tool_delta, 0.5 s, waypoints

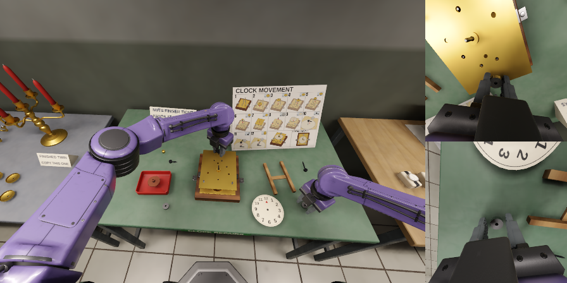R 361 682 247, 0 100 0, -45 0 89, 38. L 29 603 450, 0 100 0, -78 0 62, 24. Base. Head 0 50. Camera 697, 0 77 64, 100 0 0

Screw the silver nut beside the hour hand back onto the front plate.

R500500500 L499500500500500520477 B500500500
